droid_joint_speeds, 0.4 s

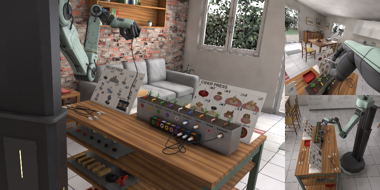R joints 1 38 123 -67 -110 48, 600 -211 1358, 39 -39 -83, -15 -92 36, 0, tips 24 42 128, 25 67 131, 8 54 75, -13 52 67. Torso joints 767. Base. Camera -909 -567 1468, 94 18 -28, 20 -98 5

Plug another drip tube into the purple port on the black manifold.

[0.07, -0.01, 0.02, -0.01, -0.01, -0.01, 1.00, -0.001, -0.015, 0.008, -0.001, 0.013, 0.008, 0.000, 0.000, 0.000, 0.000, 0.000, 0.000, 0.000, 0.000, 0.000, 0.000]
